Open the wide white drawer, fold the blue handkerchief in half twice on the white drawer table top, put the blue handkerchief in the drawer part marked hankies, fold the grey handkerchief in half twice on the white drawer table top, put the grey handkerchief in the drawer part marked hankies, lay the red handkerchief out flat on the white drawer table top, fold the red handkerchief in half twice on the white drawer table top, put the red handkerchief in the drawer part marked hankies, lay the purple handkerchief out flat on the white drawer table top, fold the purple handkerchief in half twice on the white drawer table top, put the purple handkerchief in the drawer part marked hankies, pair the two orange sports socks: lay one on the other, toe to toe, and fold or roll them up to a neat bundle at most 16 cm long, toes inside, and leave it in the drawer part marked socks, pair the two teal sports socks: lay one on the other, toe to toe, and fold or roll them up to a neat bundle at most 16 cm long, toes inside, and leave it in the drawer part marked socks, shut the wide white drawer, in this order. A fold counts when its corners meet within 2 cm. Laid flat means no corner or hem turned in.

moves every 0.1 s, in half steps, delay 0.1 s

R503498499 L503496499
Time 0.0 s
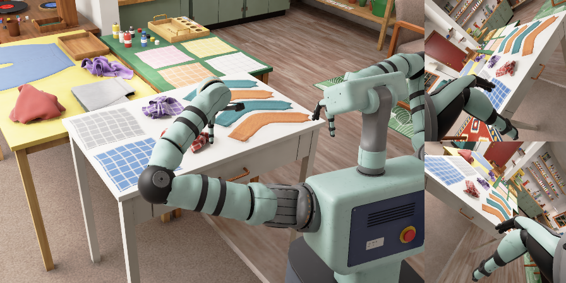C533 R587680548500600500466500594081t513490603i518589604m503590605e658639566 L498683540500600500534500406081t513510603i518411604m503411605e472668458

B499504502
B497513508
R498496495 L498498495 B494525515
B491538522
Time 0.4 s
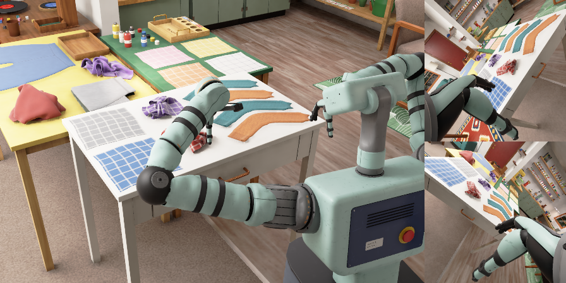C533 R584681546500600499464500593081t513490603i518589604m503590605e654639566 L495682537500600500536500407081t513510603i518411604m503411605e470668455

B488548528
B486554532
B485558534
B485559535
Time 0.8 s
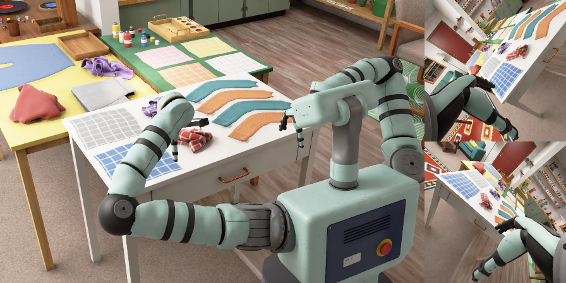C533 R557680530500600500456500590081t513490603i518589604m503590605e629639557 L469683513500600500544500410081t513510603i518411604m503411605e455667432

B486557534
B487552531
B489544526
B492534520
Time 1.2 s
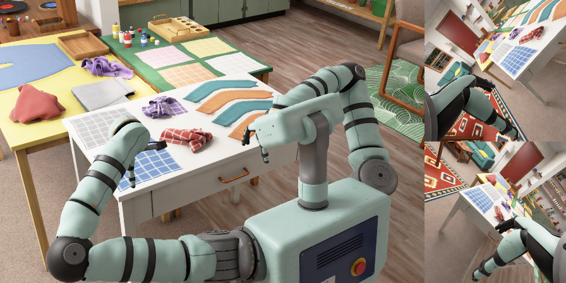C533 R530680510501600500448500585081t513490603i518589604m503590605e599639544 L444683484501600500553500415081t513510603i518411604m503411605e437668402

B495522513
hold
hold
hold
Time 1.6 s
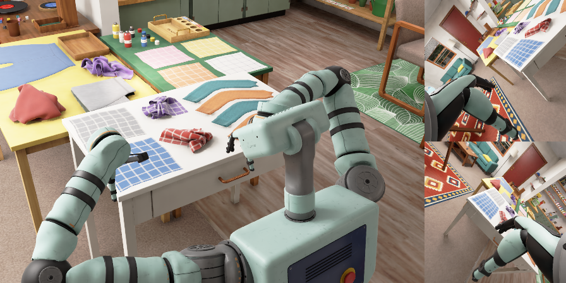C533 R522680503500600500445500584081t513490603i518589604m503590605e588640539 L437683475500600500555500417081t513510603i518411604m503411605e431668391

L503496499
hold
hold
hold
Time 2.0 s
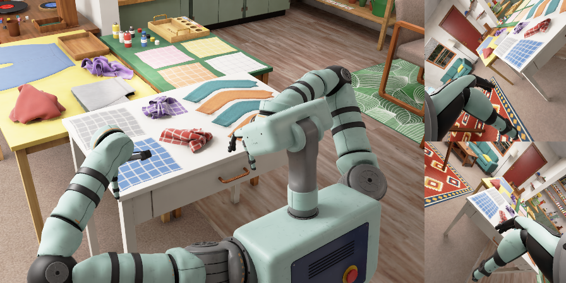C533 R523680504500600500445500584081t513490603i518589604m503590605e587639538 L438683475500600500555500417081t513510603i518411604m503411605e432668390

hold
hold
R504498500
R502504492495500497500
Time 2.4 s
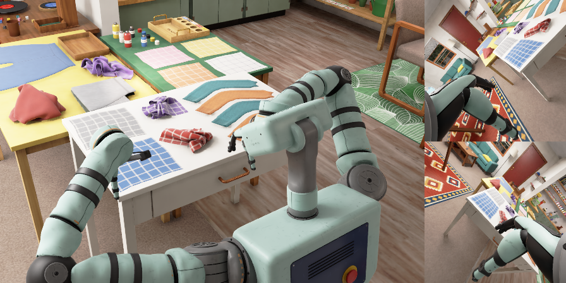C533 R523680504500600500445500584081t513490603i518589604m503590605e587639538 L438683476500600500555500417081t513510603i518411604m503411605e432668390

R503516486483500494500
R504530479470500489500e488534519
R505540471457500483500e488544525
R509542460443500480500e485560530
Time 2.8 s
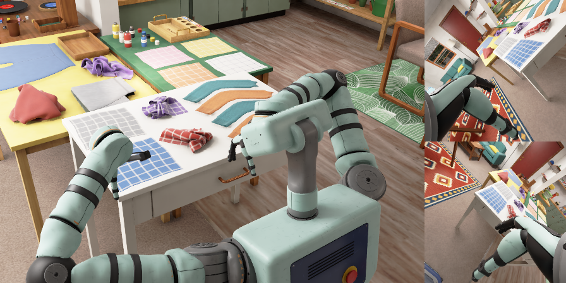C533 R523686500507598483446518582081t513490603i518589604m503590605e585643541 L438683475500600500555500417081t513510603i518411604m503411605e432668390

R512540445431502477500e486576538
R514532436418506472500e486592538
R512516430405510471500e489608535
R511492434394514467500e496626531
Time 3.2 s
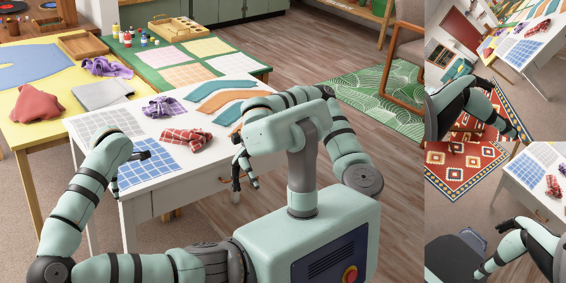C533 R526693486522572434456568559081t513490603i518589604m503590605e582659548 L438683475500600500555500417081t513510603i518411604m503411605e432668390

R505462445383518462500e504636524
R495436469374524457500e513648513
R482418509368528452500e524656501
R469412558361530446500e537660485
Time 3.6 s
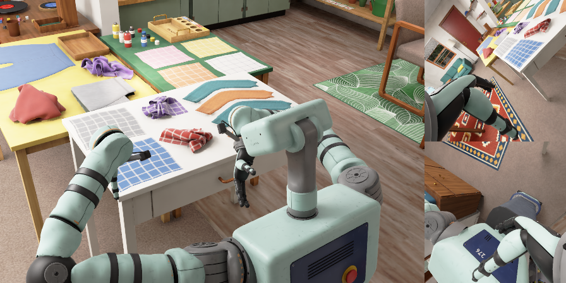C533 R525681475517487402486598484081t513490603i518589604m503590605e582687553 L438683475500600500555500417081t513510603i518411604m503411605e432668390

R459424614357530442500e545662469
R455454667353528440500e555656452
R458500709351524439500e563648436
R473556734352520442500e569636420
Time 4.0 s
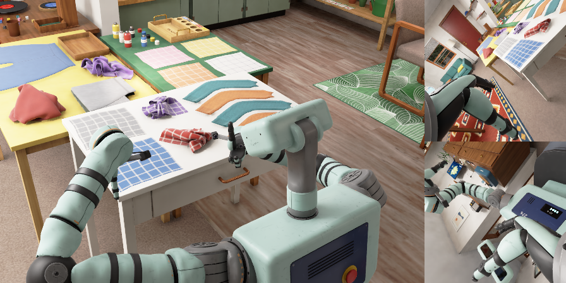C533 R512666513469407479505521402081t513490603i518589604m503590605e595727544 L438683476500600500555500417081t513510603i518411604m503411605e432668389

R495616739356516448500e571622408
R521666723360514457500e572604400
R548700691365510466500e570586396
R569720653374510475500e565570396
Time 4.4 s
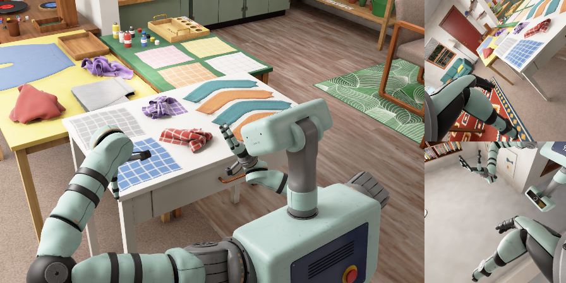C533 R513694559444441558490436424081t513490603i518589604m503590605e607745529 L438683476500600500555500417081t513510603i518411604m503411605e432668389

R583724611387510484500
R591712572400510490500
R591688541413510495500
R581654516429510498500
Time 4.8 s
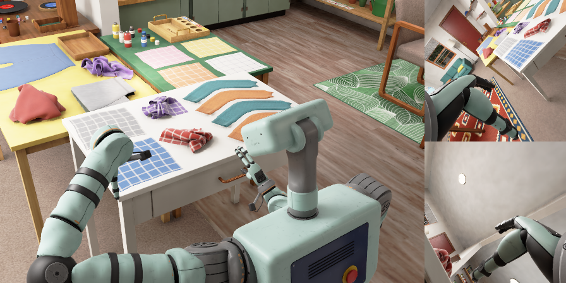C533 R531743582445508583478403494081t513490603i518589604m503590605e621756509 L438683476500600500555500417081t513510603i518411604m503411605e432668390

R568618503445510502500
R548580497463508502500
R528542498479506501500
R512514499e502500496
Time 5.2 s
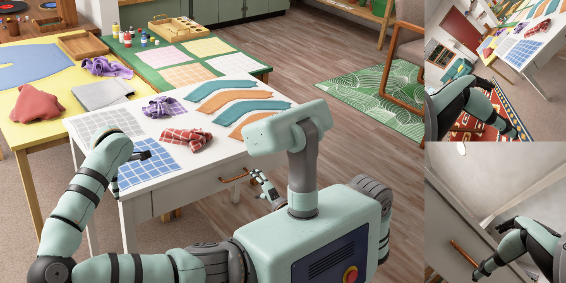C533 R544768583449536578479407530081t513490603i518589604m503590605e627759496 L438683475500600500555500417081t513510603i518411604m503411605e432668390

hold
hold
R501496498
hold
R501494498
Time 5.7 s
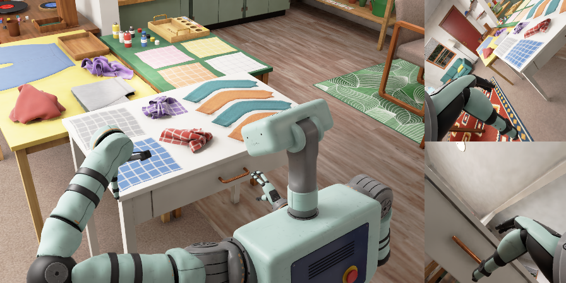C533 R545769582450538578480407532081t513490603i518589604m503590605e627759496 L438683476500600500555500417081t513510603i518411604m503411605e432668390

R502494496
hold
R501496498
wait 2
R496498507t500505501i500495501m500495500
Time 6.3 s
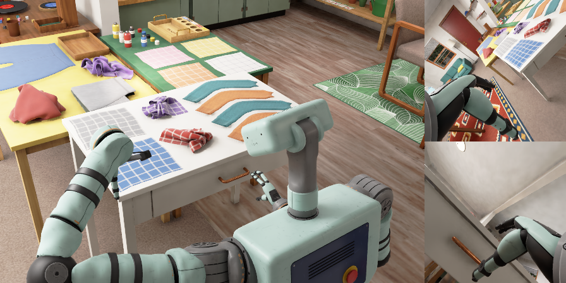C533 R545768582450538578480407532081t513490603i518589604m503590605e627759495 L438683475500600500555500417081t513510603i518411604m503411605e432668390

R490502515t500510501i500490501m500489500
R486506524t500511501i500488501m500488500
R483506530t500513500i500488500m500488500
R483506530t500512500i500489500m500488500
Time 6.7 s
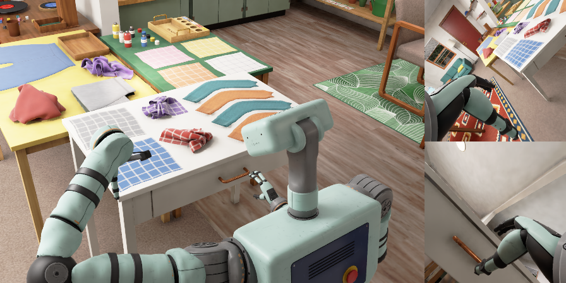C533 R542769585450537578480407532069t513498605i518579606m503580605e625759499 L438683475500600500555500417081t513510603i518411604m503411605e432668390

R481506529t500512500i500489500m500488500
R482506527t500505500i500498500m500498500
R483504525t501515498i500491499m500495499
R486504524t500503500i500497500m500497500
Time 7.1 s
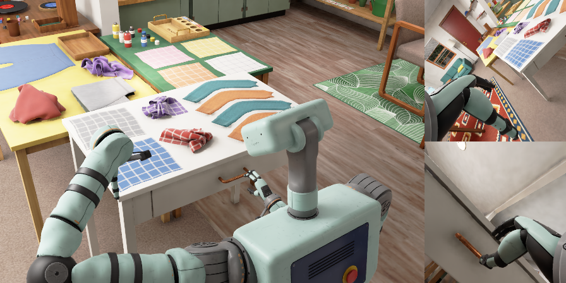C533 R538771592450537578480407531044t513511605i518567606m504568605e619758505 L438683476500600500555500417081t513510603i518411604m503411605e432668390

R486504524t500508499i500492499m500495499
R487506522t499496500i500501500m500499500
R488506521t500497500
R488504519
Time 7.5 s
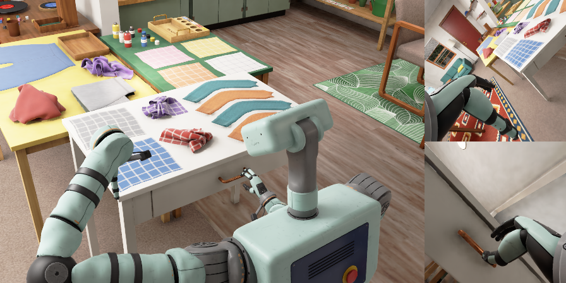C533 R534773598450537578480407531034t513517604i518562605m504564605e613756512 L438683476500600500555500417081t513510603i518411604m503411605e432668390

R488504519
R488504519
R489502517
R490502515
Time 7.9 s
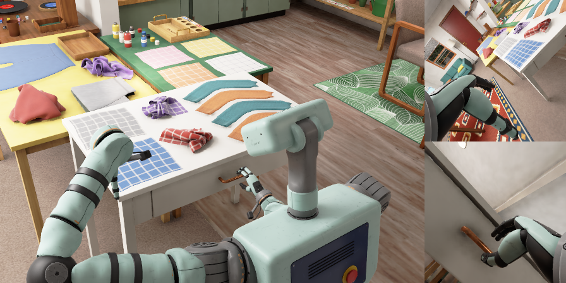C533 R531775602450537578480407531037t513515604i518564605m504565605e610755515 L438683476500600500555500417081t513510603i518411604m503411605e432668390

R490502515
R492502516
R494502513
R496502509
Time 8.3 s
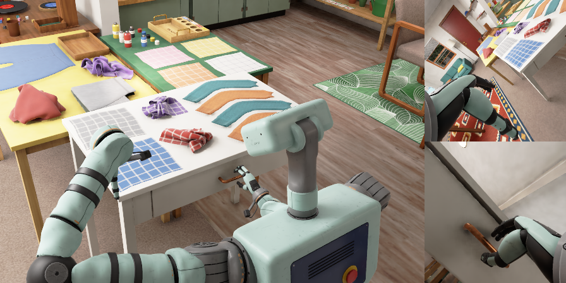C533 R529776606450537578480407531037t513515604i518564605m504565605e606753519 L438683476500600500555500417081t513510603i518411604m503411605e432668390

R497500505
R499498502
hold
hold
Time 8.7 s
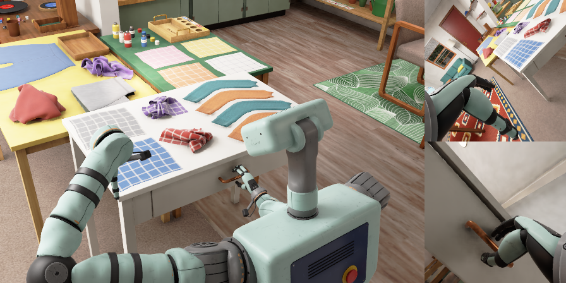C533 R528777608450538578480407532037t513515604i518564605m504565605e603752520 L438683475500600500555500417081t513510603i518411604m503411605e432668390

Rt500502500i500498500m500498500
Rt500505500i500495500m500496500
hold
Ri500496500m500496500
Rt500503500i500496500m500496500
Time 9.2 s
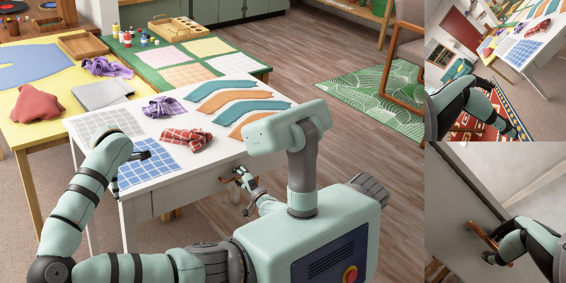C533 R528777608450538578480407532029t513519604i518560605m504561605e603753520 L438683476500600500555500417081t513510603i518411604m503411605e432668390

Rt500503500i500496500m500496500
Ri500496500m500496500
Rt500503500i500496500m500496500
Rt500503500i500496500m500496500
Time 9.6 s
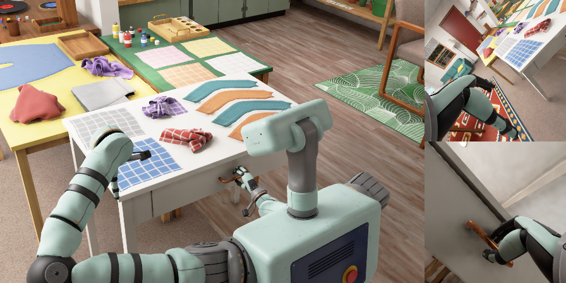C533 R528777608450538578480407532022t513521604i518555605m504556605e603753520 L438683476500600500555500417081t513510603i518411604m503411605e432668390

Rt500503500i500495500m500496500
Rt499503500i500495500m500496500
Rt499503500i500495500m500496500
Rt500504500i500495500m500496500
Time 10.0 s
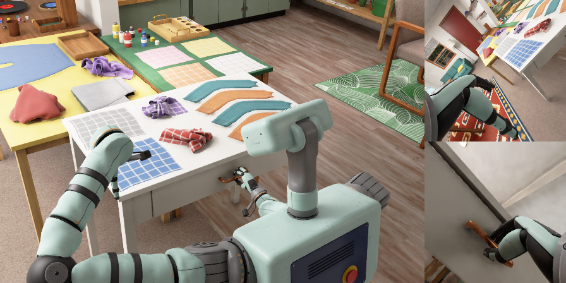C533 R528777608450538578480407532013t513525604i518550605m504552605e603753520 L438683476500600500555500417081t513510603i518411604m503411605e432668390

Rt500504500i500495500m500496500
Rt500504500i500495500m500496500
Rt500499500i500495500m500496500
Ri500498500m500496500
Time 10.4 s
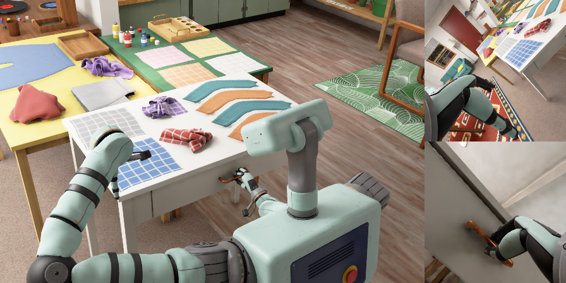C533 R528777608450538578480407532005t513528605i518545606m504547605e603753520 L438683476500600500555500417081t513510603i518411604m503411605e432668390

Ri500499499m500495500
Rt501513496i499491496m500498498
Rt503525491i498483492m500495496
Rt504531485i498479489m500492494
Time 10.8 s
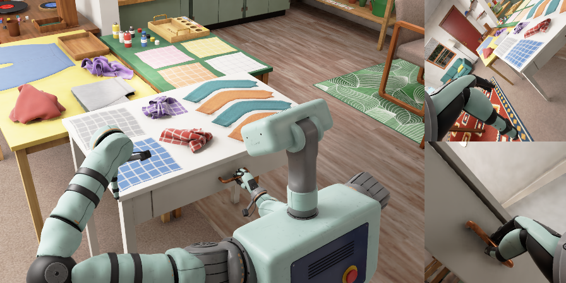C533 R528777608450538578480407532002t513529604i518543605m504544605e603752520 L438683476500600500555500417081t513510603i518411604m503411605e432668390

Ri498479489
Rt503527486
Ri498479489
Rm502494497
R505492494
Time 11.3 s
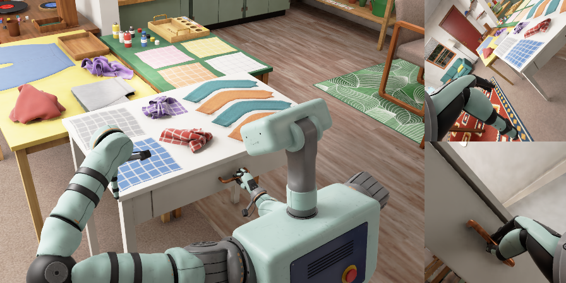C533 R528777608450538578480407532000t513532603i517542605m502542603e603752520 L438683476500600500555500417081t513510603i518411604m503411605e432667389

R508492488
R514492480
R521492470
R525492463
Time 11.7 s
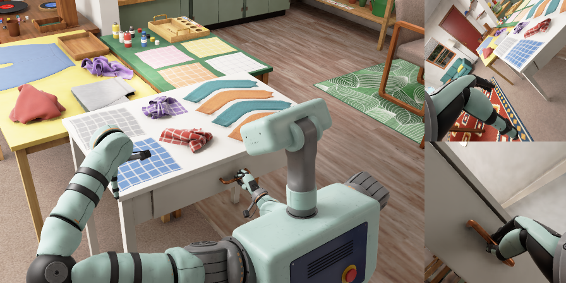C533 R529777606450538578480407532000t513532603i518542605m503542604e605753519 L438683476500600500555500417081t513510603i518411604m503411605e432667389

R526494462
R525494463
R525494463
R525494463
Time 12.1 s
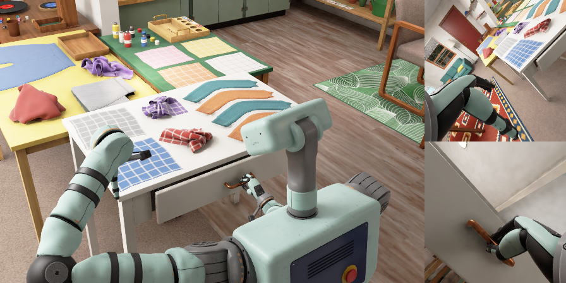C533 R534777598450538578480407532000t513532603i518542605m503542604e613757511 L438683476500600500555500417081t513510603i518411604m503411605e432667389

R526494462
R526494462
R525494463
R525494463
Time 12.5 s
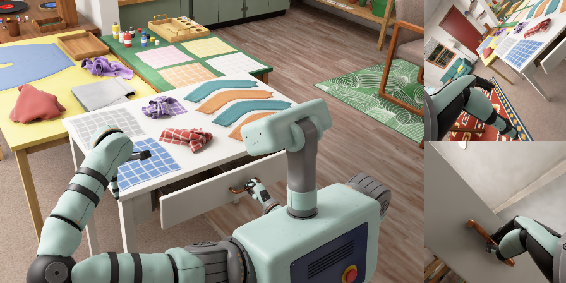C533 R538777592450538578480408532000t513532603i518542605m503542604e618758506 L438683476500600500555500417081t513510603i518411604m503411605e432668389

R526494462
R526494462
R525494463
R525494463
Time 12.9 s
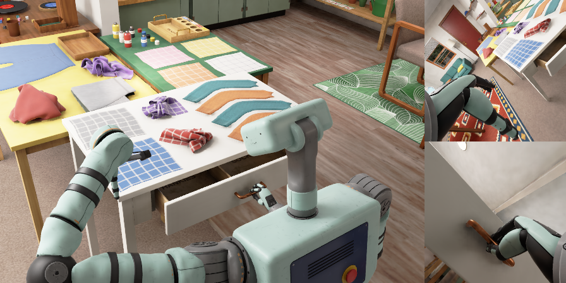C533 R543777585450538578480408532000t513532603i518542605m503542604e623759500 L438683476500600500555500417081t513510603i518411604m503411605e432668390

R525494463
R526494462
R526494462
R526494462
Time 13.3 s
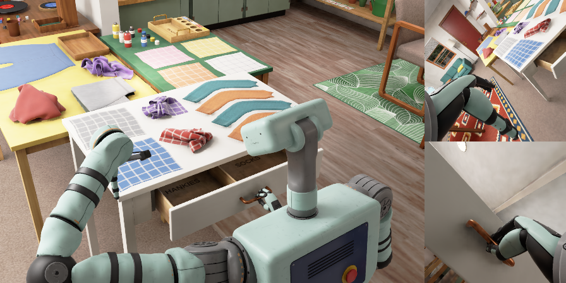C533 R548777578450538578480407532000t513532603i518542605m503542604e629759493 L438683476500600500555500417081t513510603i518411604m503411605e432668390

R525494463
R523494462
R523494462
R526494462
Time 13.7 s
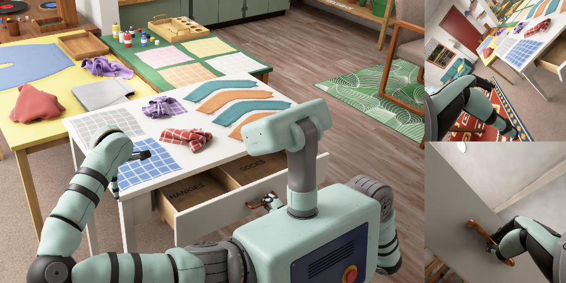C533 R553777570450538578480407532000t513532603i518542605m503542604e635758486 L438683476500600500555500417081t513510603i518411604m503411605e432668390

R526494462
R523494462
R520494470
R516494477
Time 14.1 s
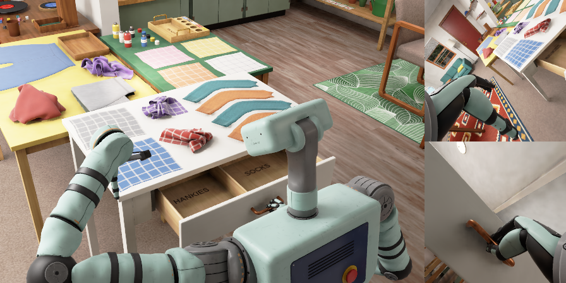C533 R557777564450538578480407532000t513532603i518542605m503542604e638757481 L438683476500600500555500417081t513510603i518411604m503411605e432668390

hold
hold
hold
R504494491
R508494488
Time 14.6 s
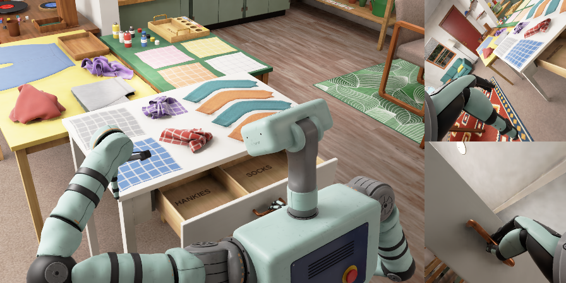C533 R558777562450538578480407532000t513532603i518542605m503542604e640756479 L438683476500600500555500417081t513510603i518411604m503411605e432668390

R510494485
R510494485
R510494485
R510494485
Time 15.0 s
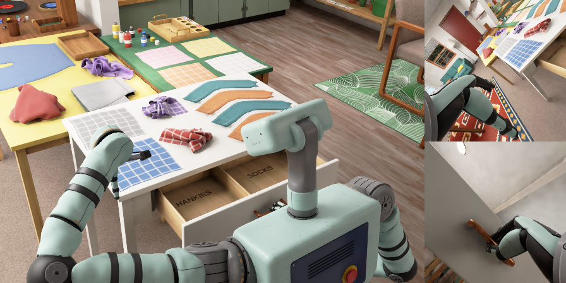C533 R559777560450538578480407532000t513532603i518542605m503542604e641756478 L438683476500600500555500417081t513510603i518411604m503411605e432668390

R510494485
R510494485
R510494485
R510494485
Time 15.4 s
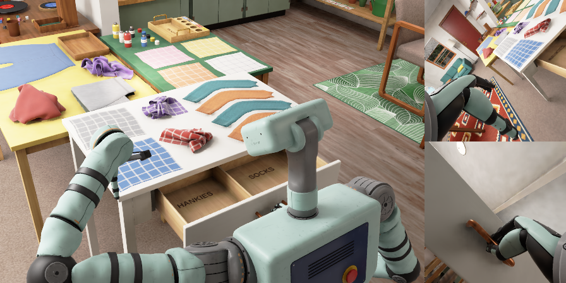C533 R560777558450538578480407532000t513532603i518542605m503542604e642755477 L438683476500600500555500417081t513510603i518411604m503411605e432668390

R510494485
R510496485
R510496485
R510494485
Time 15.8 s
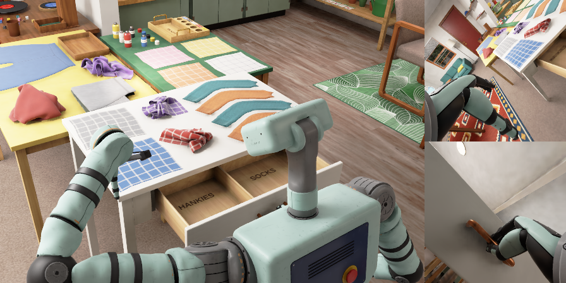C533 R561777556450538578480407532000t513532603i518542605m503542604e644754475 L438683476500600500555500417081t513510603i518411604m503411605e432668390

R510494485
R510494485
R510494485
R510494485
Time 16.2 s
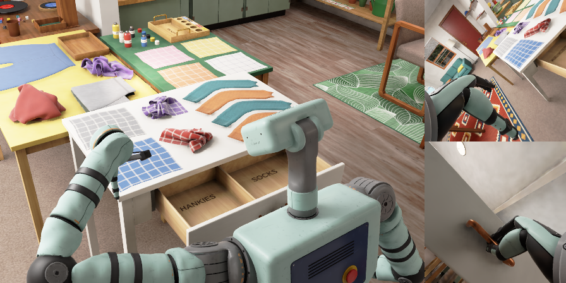C533 R563777554450538578480407532000t513532603i518542605m503542604e645753473 L438683476500600500555500417081t513510603i518411604m503411605e432668390

R510494485
R510496485
R510496485
R510494485
